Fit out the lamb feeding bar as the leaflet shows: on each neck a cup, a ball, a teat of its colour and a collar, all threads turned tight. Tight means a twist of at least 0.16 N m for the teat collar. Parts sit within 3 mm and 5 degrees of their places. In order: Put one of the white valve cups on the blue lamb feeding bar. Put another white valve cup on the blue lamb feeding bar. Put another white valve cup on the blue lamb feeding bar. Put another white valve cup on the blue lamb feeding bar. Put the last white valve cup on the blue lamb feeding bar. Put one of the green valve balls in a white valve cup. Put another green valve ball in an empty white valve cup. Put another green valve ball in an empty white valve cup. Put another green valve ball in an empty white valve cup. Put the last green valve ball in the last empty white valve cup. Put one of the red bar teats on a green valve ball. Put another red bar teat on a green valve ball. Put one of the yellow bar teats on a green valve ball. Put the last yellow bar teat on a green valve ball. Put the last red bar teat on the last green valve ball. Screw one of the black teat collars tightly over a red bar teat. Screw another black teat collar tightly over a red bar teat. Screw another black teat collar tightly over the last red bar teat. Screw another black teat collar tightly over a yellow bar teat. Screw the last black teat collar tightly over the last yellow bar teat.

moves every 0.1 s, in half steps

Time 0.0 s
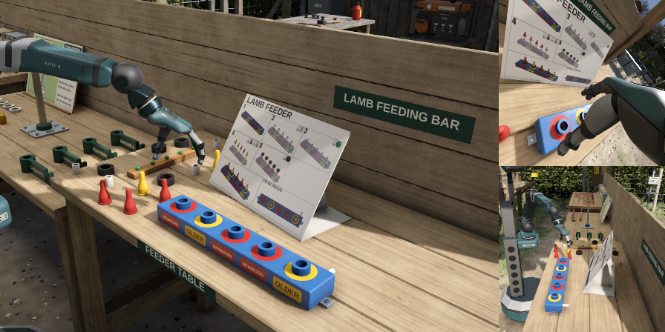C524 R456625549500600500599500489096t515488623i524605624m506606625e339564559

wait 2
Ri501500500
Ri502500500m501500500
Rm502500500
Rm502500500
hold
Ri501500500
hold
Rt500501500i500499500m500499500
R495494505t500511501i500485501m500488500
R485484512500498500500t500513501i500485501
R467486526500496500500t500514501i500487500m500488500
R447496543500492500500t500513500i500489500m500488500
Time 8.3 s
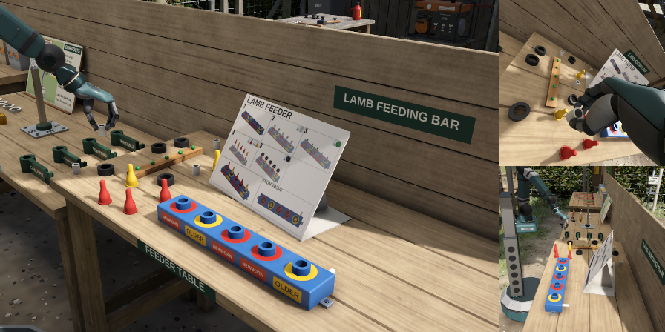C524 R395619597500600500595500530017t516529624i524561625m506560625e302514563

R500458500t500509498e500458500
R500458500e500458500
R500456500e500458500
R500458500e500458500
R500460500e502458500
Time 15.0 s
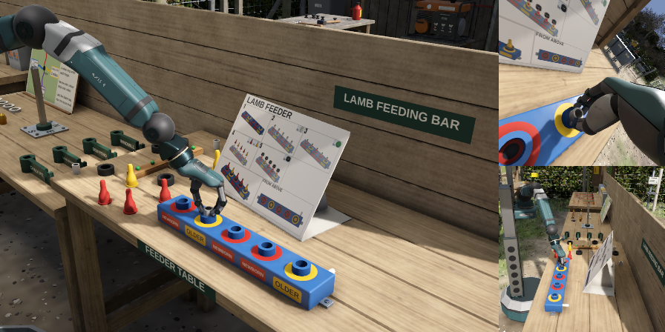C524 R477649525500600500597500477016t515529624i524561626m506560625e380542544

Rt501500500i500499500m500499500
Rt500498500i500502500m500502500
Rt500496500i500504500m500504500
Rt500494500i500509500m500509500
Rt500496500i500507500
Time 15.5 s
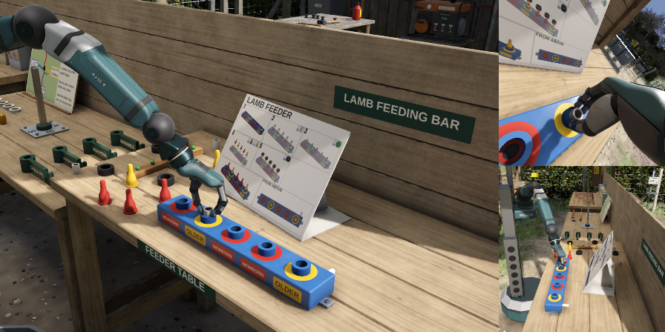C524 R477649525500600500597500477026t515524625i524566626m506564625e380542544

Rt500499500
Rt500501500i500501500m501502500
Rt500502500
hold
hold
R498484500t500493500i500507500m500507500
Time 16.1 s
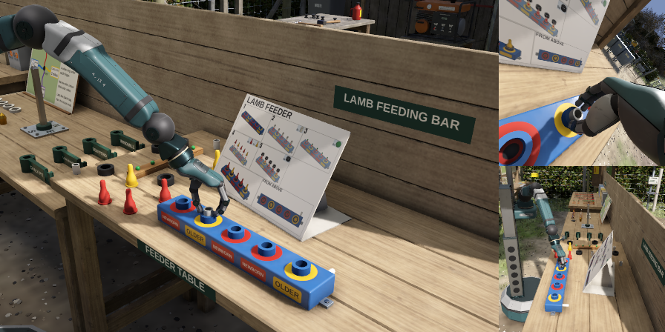C524 R476649525500600500597500477031t515524625i524570626m507570625e380542544

R492466501
R471458508
R443462513
R418468518
R402476520
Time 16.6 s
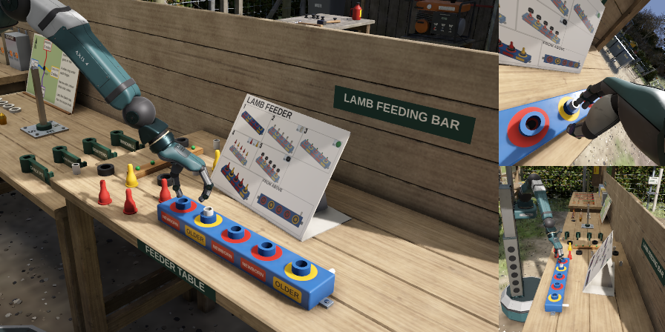C524 R463639528501600500597499477044t515517624i524577626m507576625e374527545

R394484523
R392488523
R390492524
R392496523
R398502523
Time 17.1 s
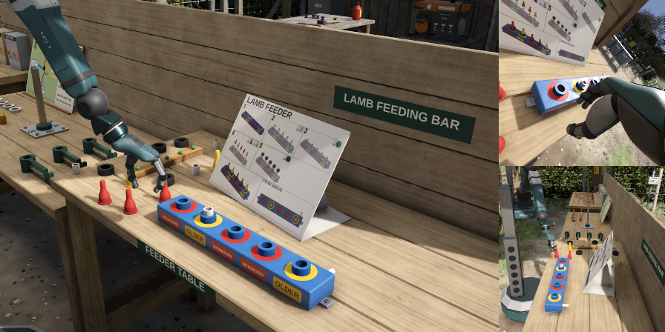C524 R434637534501600500597499477044t515517624i524577626m507576625e362510548

R406506522
R422514518
R439518514500502502500
R463520509
R482520504500500500500
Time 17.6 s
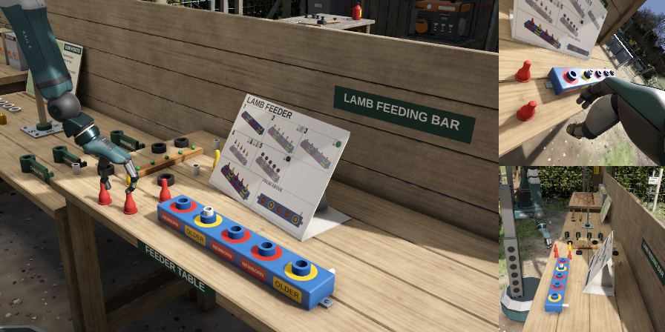C524 R418640538500600500597500476044t515517624i524577626m507576625e358506549

R494514501
hold
hold
hold
B496500497
B485500490
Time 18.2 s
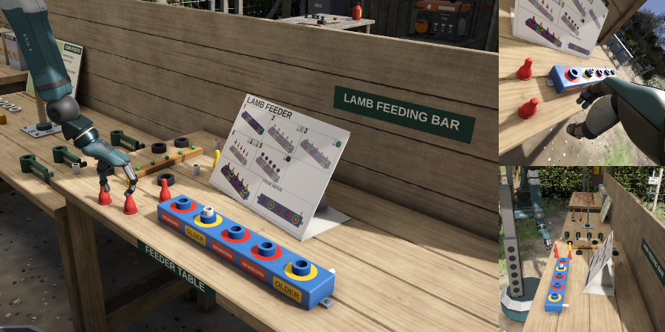C524 R418642537500600500597500476044t515517624i524577626m507576625e359507548

B470501480
B456501471
B447502466
B443502463
R500500500 B446502465
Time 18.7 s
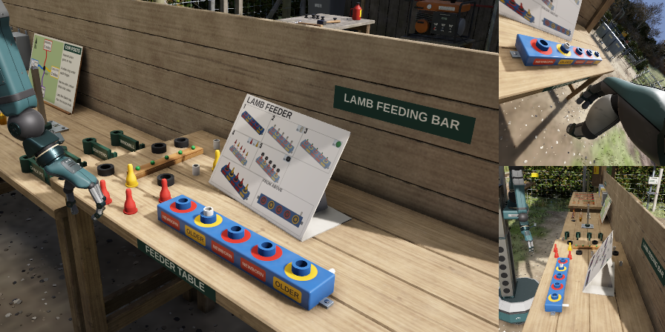C524 R404642504500600500594500466044t515517624i524577626m507576625e346507521

B455501472
R500500502 B468501480
B484500489
R502500504 B496500494
B501500491
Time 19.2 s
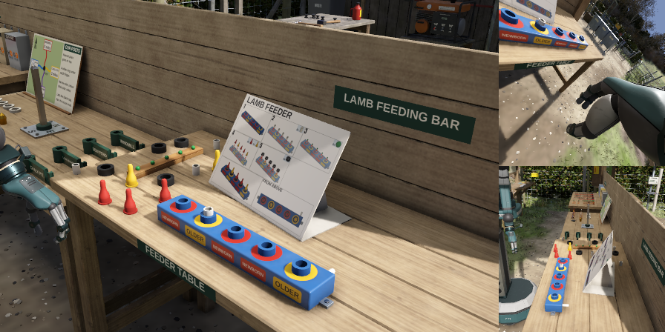C524 R393642484500600500591499460044t515517624i524577626m507576625e337507505

B501500482
B501500473
B501500465
R500500500 B501500457
B500500450
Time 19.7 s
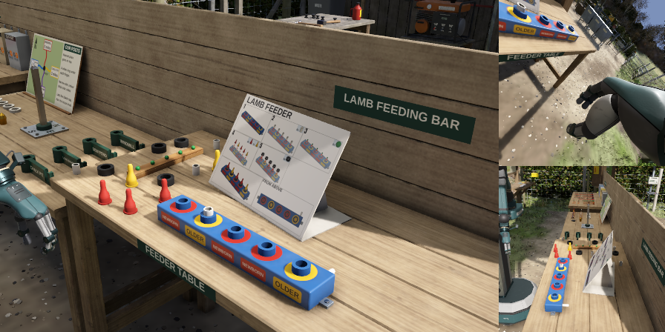C524 R389642472500600499587500450044t515517624i524577626m507576625e336507499

B500500443
B501500438
R500500500 B501500432
B501500427
B501500423
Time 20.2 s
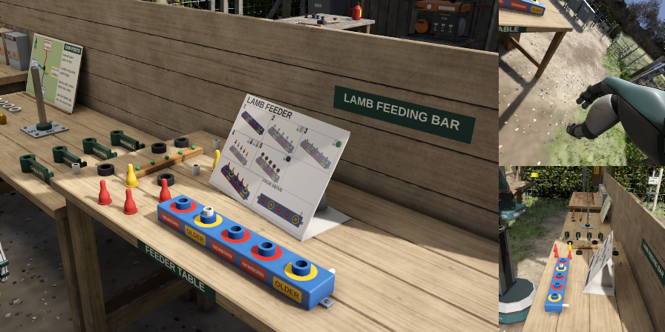C524 R375642446500600499572500431044t515517624i524577626m507576625e329507485

R498500498 B501500420
B501500418
B502500416
B502500416
B501500416
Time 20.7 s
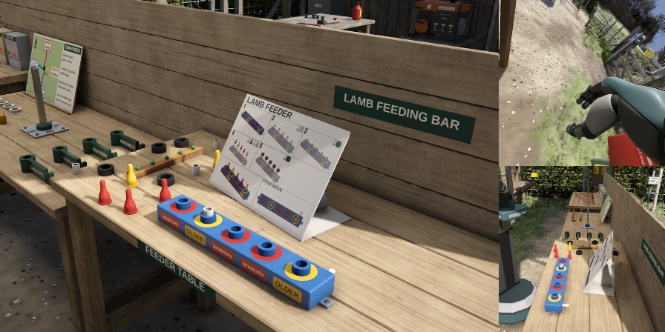C524 R349642419500600499548500412044t515517624i524577626m507576625e317507470

B501500417
B501500419
B501500422
B501500426
B501500431
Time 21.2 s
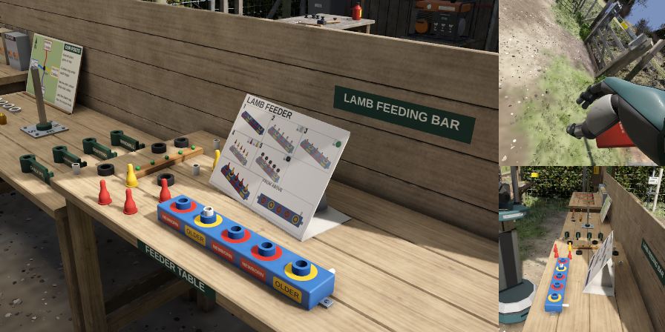C524 R318642401500600500521500402044t515517624i524577626m507576625e302507459

B501500436
R500500500 B501500442
B501500449
B501500456
R500500500 B500500464
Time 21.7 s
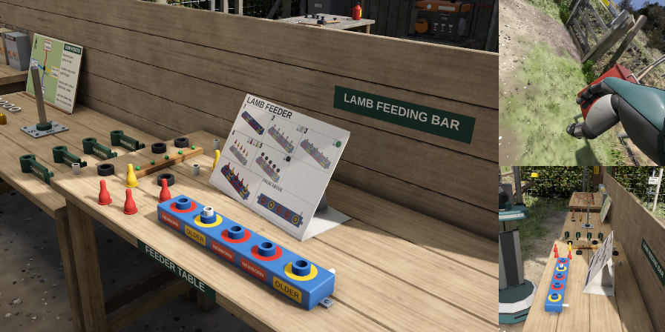C524 R293642395500600500500500400044t515517624i524577626m507576625e289507455

B500500472
B500500480
R502500500 B501500488
B502500498
B507500507
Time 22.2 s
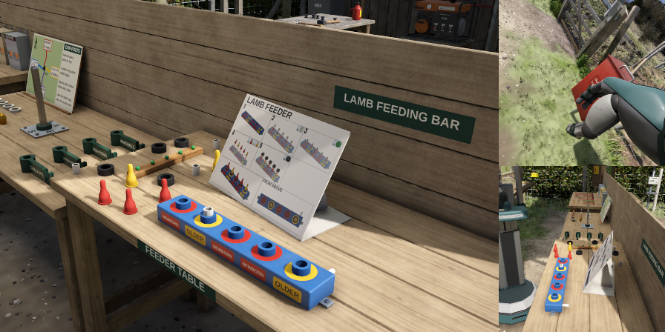C524 R285642394500600500493500400044t515517624i524577626m507576625e286507454

B517500516
B528501525
R506500499 B538501534
B546502540
B554502546
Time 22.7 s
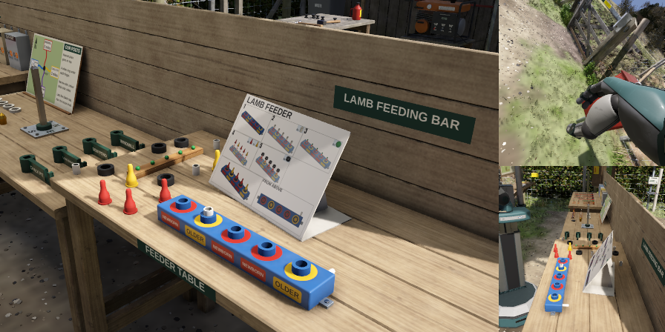C524 R314642392500600500504500400044t515517624i524577626m507576625e308507451

B560503552
B564503556
R502500502 B568504559
B570504560
B569504560
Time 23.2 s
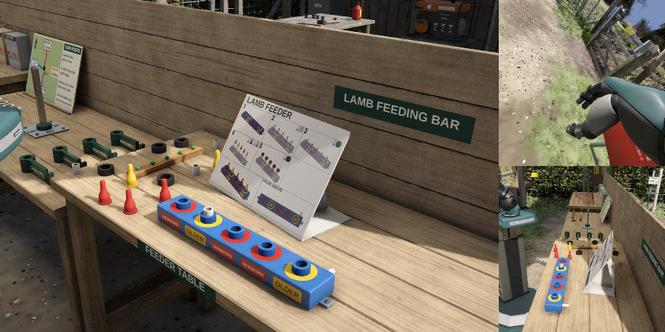C524 R374642396500600500525500403044t515517624i524577626m507576625e355507453

B567504558
B563504555
B559503550
B552503544
B545502539
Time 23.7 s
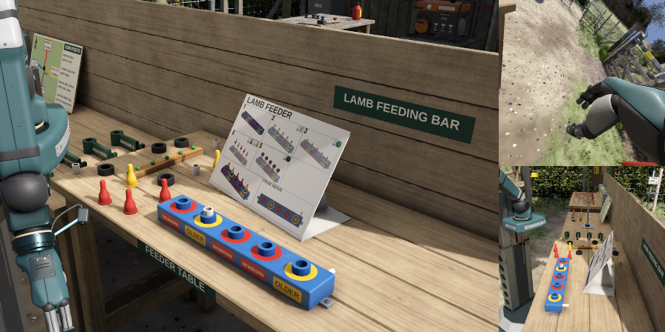C524 R429642411500600500544500410044t515517624i524577626m507576625e399507463

B536502531
B527501522
B516501513
R496500499
hold
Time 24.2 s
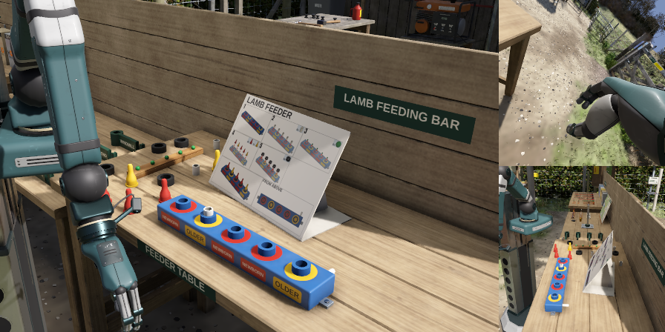C524 R448642419500600499550500413044t515517624i524577626m507576625e414507469

B500501503
B502501505
B504501506
B505501505
B505501504
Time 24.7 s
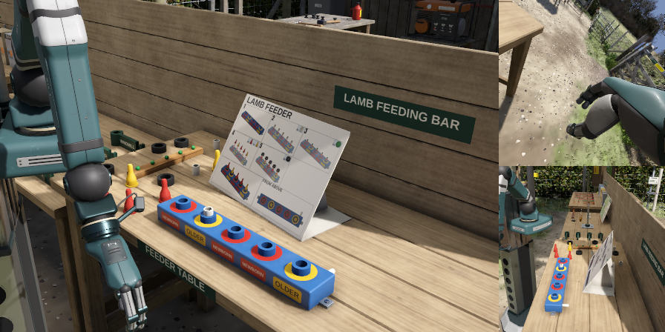C524 R450642421500600500551500414044t515517624i524577626m507576625e416507470

B506501504
B507501506
B508501506
B508501506
B509501506
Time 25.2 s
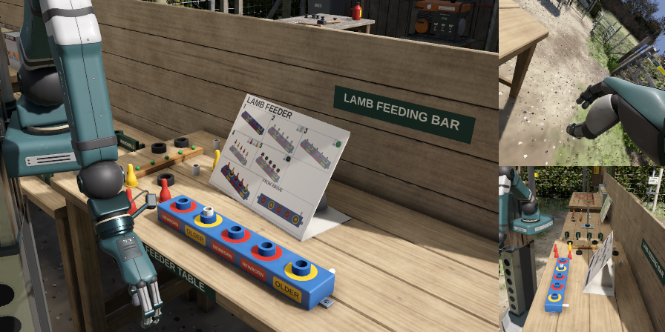C524 R456642424500600499553500415044t515517624i524577626m507576625e421507472

B509501507
B510501507
B510501508
B510501508
B510501508
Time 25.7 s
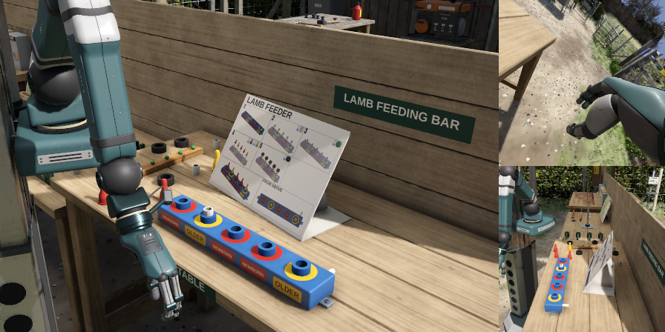C524 R464642428500600499556500417044t515517624i524577626m507576625e427507475

B511501508
B511501508
B511501508
B511501508
B511501508
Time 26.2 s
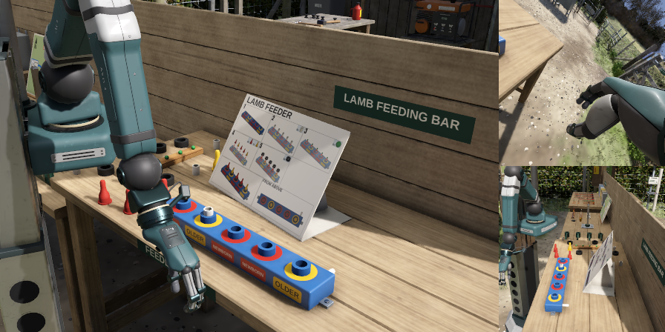C524 R472642433500600500559500419044t515517624i524577626m507576625e434507479

B510501507
B510501506
B509501507
B509501506
B508501506
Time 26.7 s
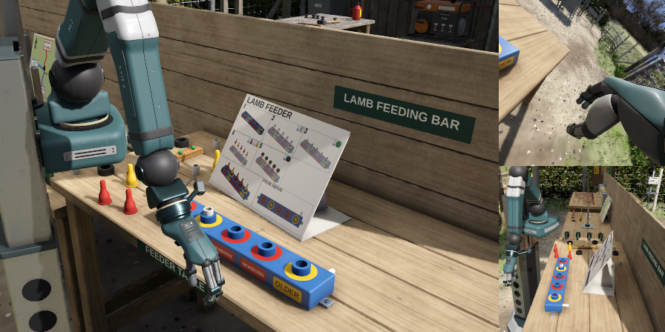C524 R480642438500600500561500421044t515517624i524577626m507576625e441507483

B508501505
B507501505
B507501505
B506501505
B504500504
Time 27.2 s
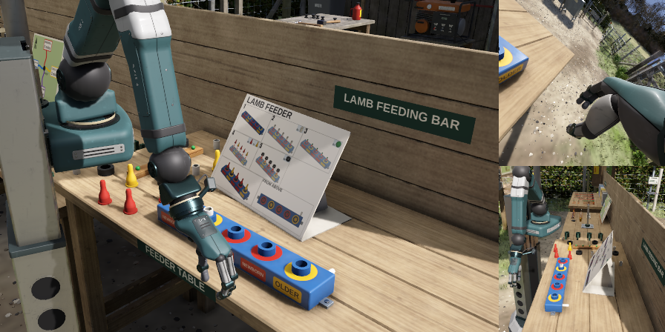C524 R485642442500600500563500422044t515517624i524577626m507576625e445507486

B503500503
B503501504
hold
hold
hold
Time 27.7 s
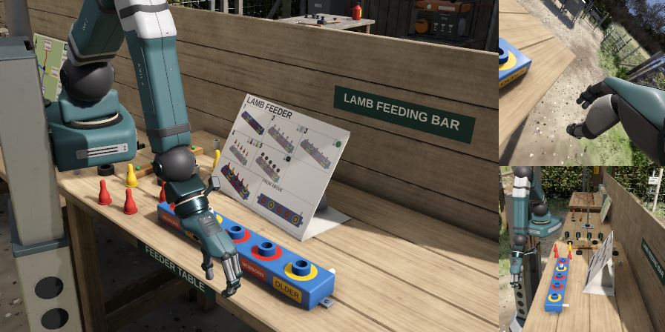C524 R487642443500600499563500423044t515517624i524577626m507576625e446507486

hold
hold
B500500500
hold
hold
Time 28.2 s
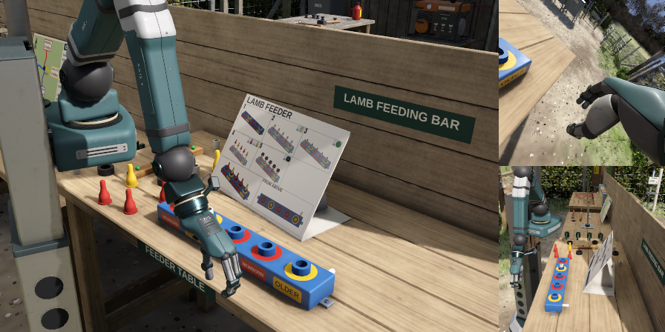C524 R487642443500600500563500423044t515517624i524577626m507576625e446507486

hold
hold
hold
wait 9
R500484502
R503470506500498500500
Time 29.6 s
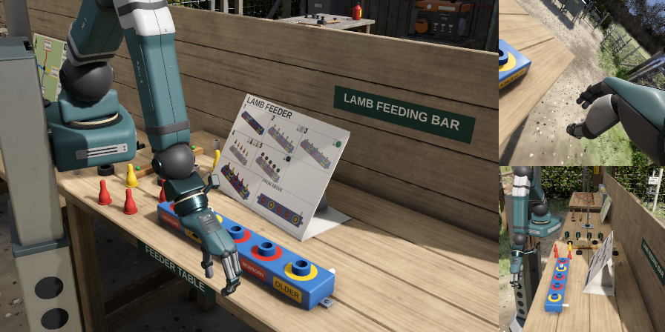C524 R487640443500600499563499423044t515517624i524577626m507576625e446506487

R513464525500494500500
R524464547500488500500
R535466570500482500500
R541470590500478500500
R544472599500474500500
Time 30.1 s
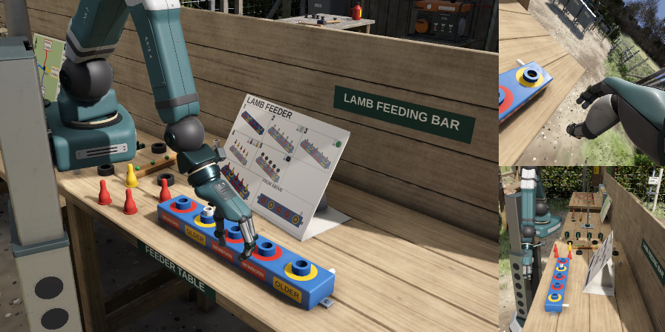C524 R495631459500600499574499433044t515517624i524577626m507576625e445499498

R545474603502474500500
R543476605502474500500
R540478608502472500500
R534478609500472500500
R526478612502472500500
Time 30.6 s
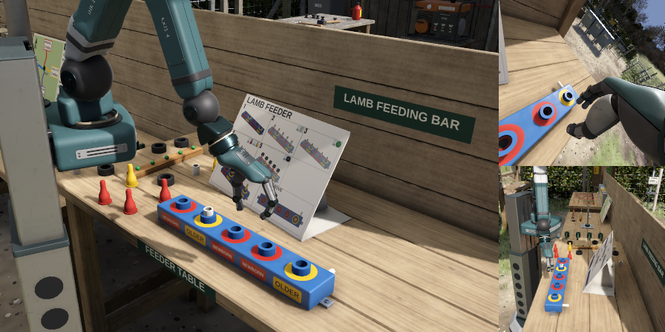C524 R504625486500600499589499454044t515517624i524577626m507576625e444493513

R520478614502472500500
R514480615502470500500
R510486616502470500500
R507490618502470500500
R507492618502468500500
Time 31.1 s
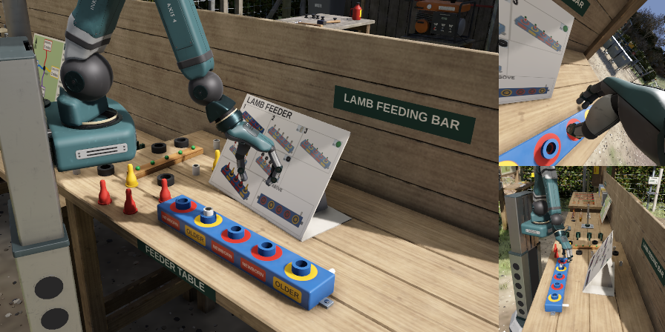C524 R506621515500600499598499479044t515517624i524577626m507576625e440489525

R505496620502468500500
R503498621502468500500
R501500621502468500500
R497502619502466502500
R491504620502466502500
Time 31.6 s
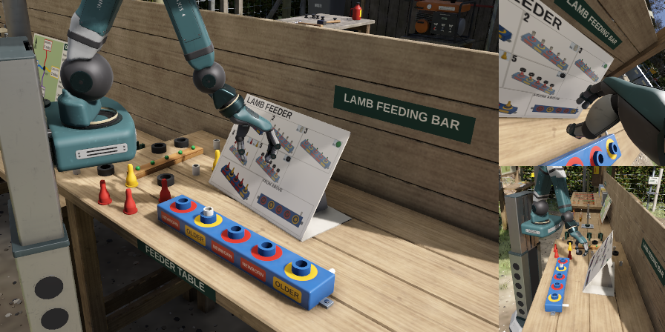C524 R506620544500600499600500509044t515517624i524577626m507576625e440488535

R484506619502468500500
R478506618502468500500
R470506617502468500500
R462504614502468500500
R453504611502466500500
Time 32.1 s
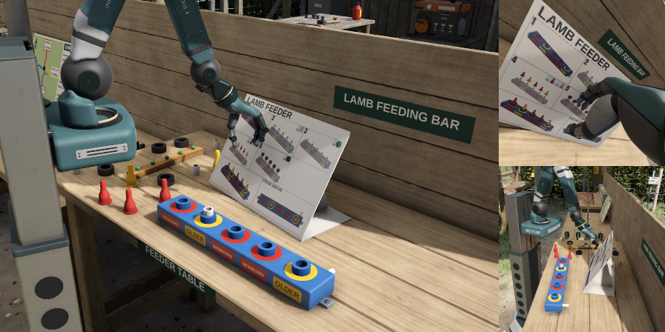C524 R498622573500600500593500538044t515517624i524577626m507576625e439489544

R447506607500466500500
R438506602502468502500
R432508599502468502500
R427512594502468500500
R424518590502468500500
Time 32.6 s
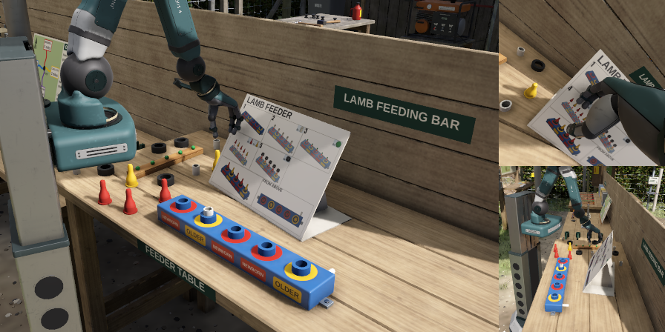C524 R482624597500600500577500564044t515517624i524577626m507576625e436490554

R424528586500468502500
R423540582500470502500
R426556574502472500500
R433568563502476500500
R448580549500482502500
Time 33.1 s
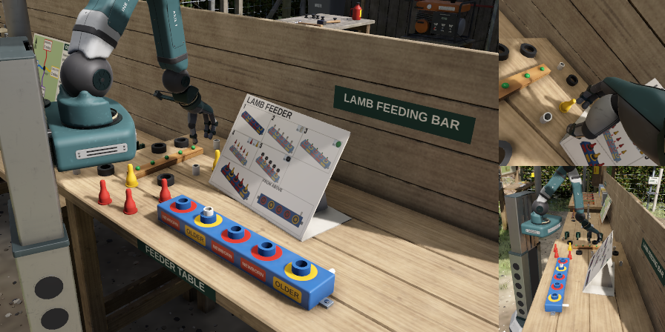C524 R464637615500600499559500581044t515517624i524577626m507576625e438497571

R462584535502486500500
R474578521502492500500
R485564510
R493544505
R496528502500498500500
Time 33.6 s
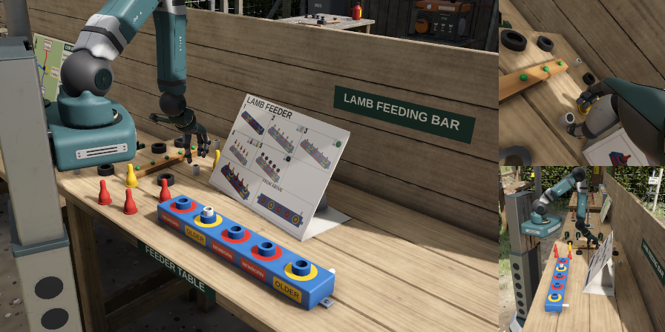C524 R460654619500600500555500584044t515517624i524577626m507576625e444513588

R498514500
R500506500500500500500
R500500500
hold
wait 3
R502516498t500506500i500493500m500495500
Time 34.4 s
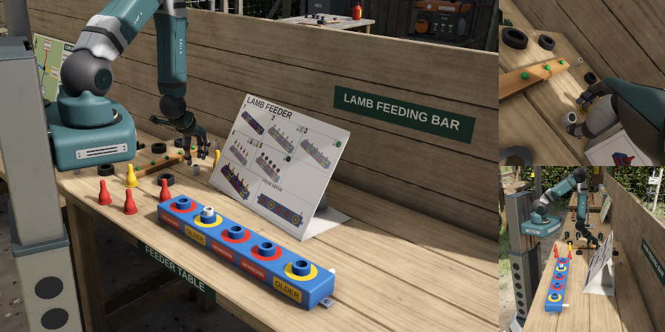C524 R460655619500600500554500584044t515517624i524577626m507576625e445515589

R502532498
R502534498i500493500m500495500
R502524500t500505500i500493500m500495500
R500512500t500504500i500493500m500495500
Rt500504500i500493500m500495500
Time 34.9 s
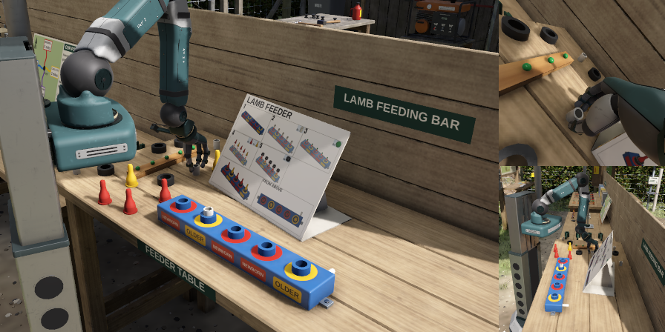C524 R460662619500600500554500584027t515525625i524566626m507568625e448521593

Rt500505500i500493500m500495500
Rt500505500i500493499m500495500
Rt500501500m500495500
Ri499498499m500495500
Rm500495500
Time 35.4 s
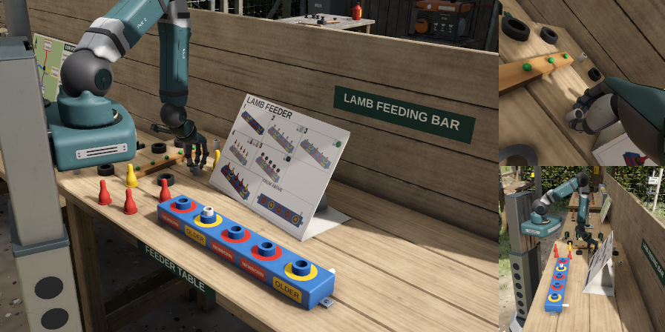C524 R460662619500600500554500584019t515527625i525560626m507561626e447521593

Rm500497500
Rt501508498i499496499m500499499
Rt501513497i499494499m500497498
Ri499494498
Rm499496498
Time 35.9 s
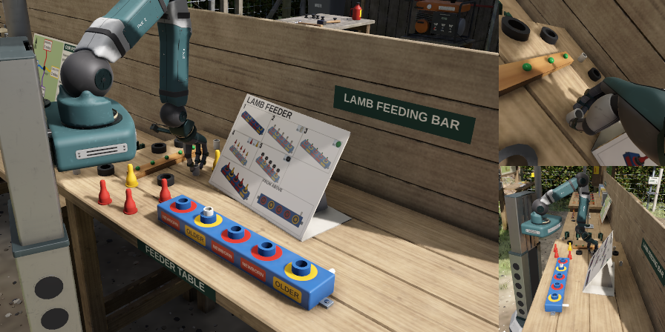C524 R460662619500600500554500584016t515528624i524560626m507560626e447521593

R500498500i499493498m499495498
R500480500
R502458498
R505432495500502500500t500512497
R513412490500506500500
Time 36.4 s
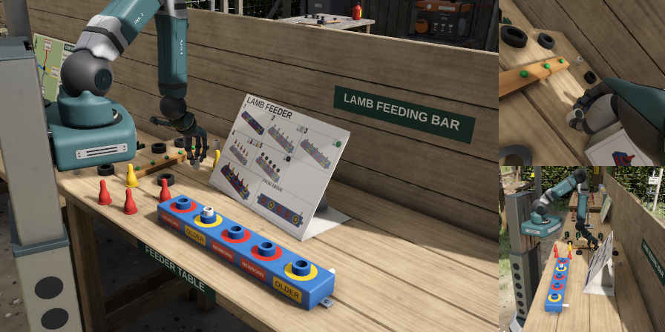C524 R460654619500600500555500584016t515528625i524559626m506560625e445513588

R526404479500510500500
R536408467500514500500t501513497
R551420455500520500500t501514496i498493497m500494497
R564434444500524500500i498492497
R570450433498526500500
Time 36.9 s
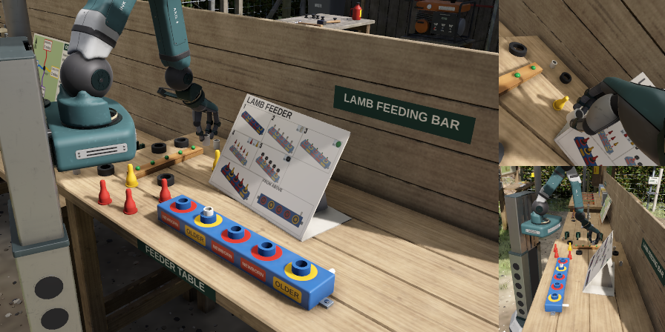C524 R471631609500600501567500574016t514529624i524559626m506560625e438494566

R573464424498530500500
R573476419500530500500
R572484413500532498500
R569490407498532500500
R565496403498532500500
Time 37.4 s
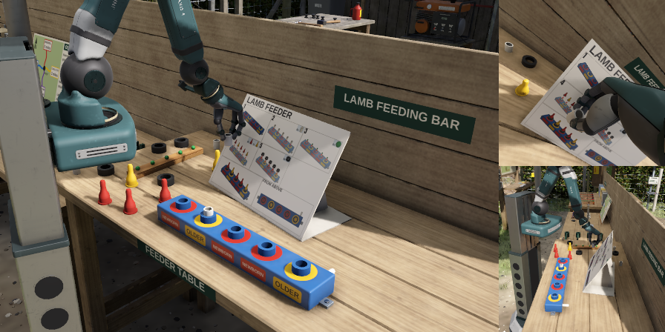C524 R489625589499600500585500553016t514529624i524559626m506560625e439490552

R558498400500532498500
R554500397500532498500
R549504393498532500500
R547506389498532500500
R541508390498532498500
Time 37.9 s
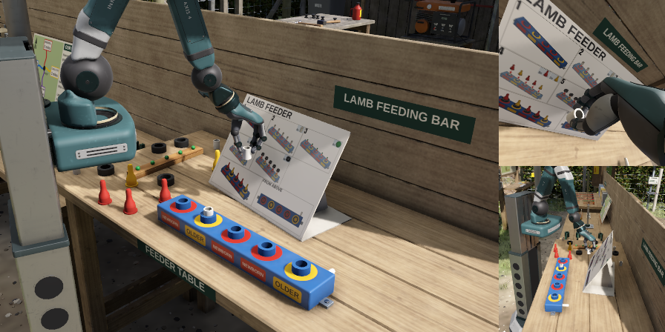C524 R502625563499600500597501526016t514529624i524559626m506560625e443490543

R535510389498532498500
R530512387498532500500
R526512386498532500500
R520514385498530498500
R516514383498530498500
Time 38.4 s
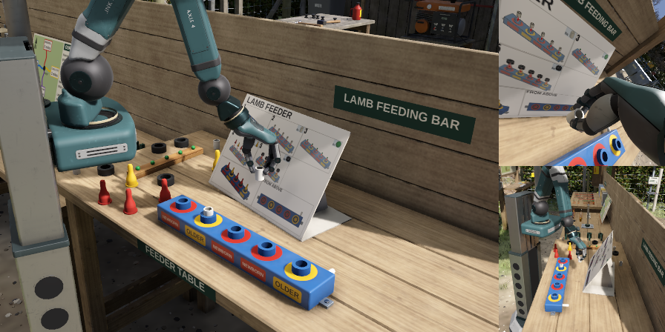C524 R509627535500600501600500498016t514529624i524559626m506560625e449492532

R510516384498530500500
R504520385500530500500
R502524385498530500500
R500528387498528500500
R501534395498524498500
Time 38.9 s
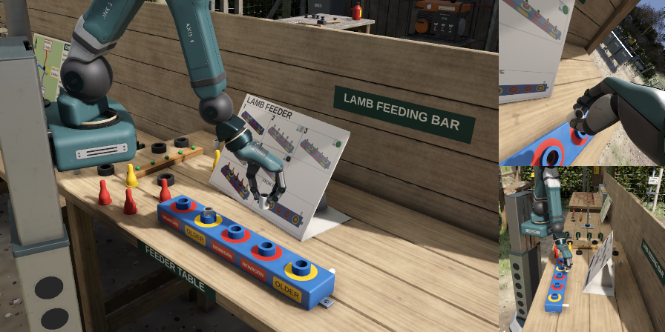C524 R511632507500600501596501471016t514529624i524559626m506560625e454497520

R503538407498522498500
R503540425500516500500
R501540445500512500500
R498534470
R499526488
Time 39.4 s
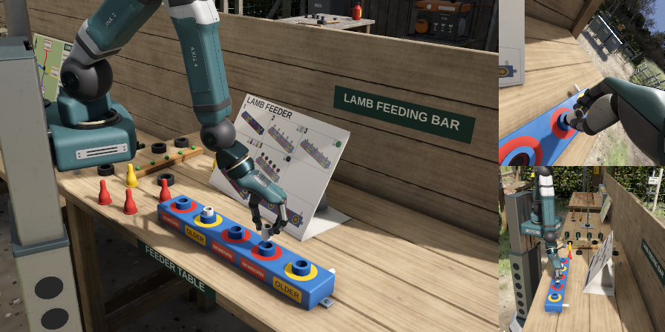C524 R512641491500600501591500458016t514529624i524559626m506560625e461505509

hold
R500504498
R500500498500500500500
hold
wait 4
R502502500
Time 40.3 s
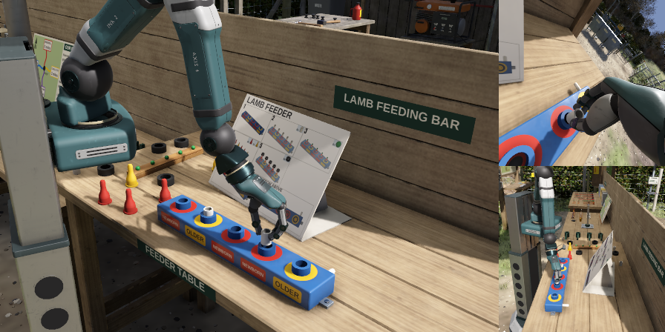C524 R512644490500600500591500458016t514529624i524559626m506560625e462506508

R502504502
R502508502
R500510500
R500510500
R500510500
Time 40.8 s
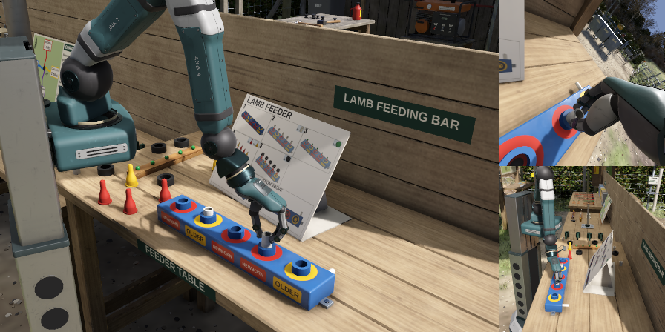C524 R512646490500600500591500458016t514529624i524559626m506560625e464508508

R500510500
R500510500
R500508500
R500510500
R500510500
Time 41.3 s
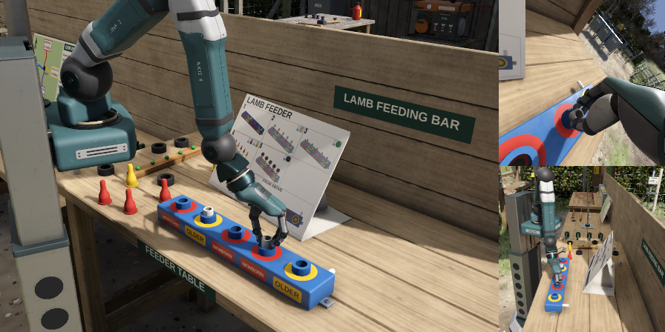C524 R512649490500600500591500458016t514529624i524559626m506560625e466510507

R500508500
hold
hold
Rt501511498i499494498m500496499
Rt500504499i500498499m500499499
Rt500499500i500501500m500501500
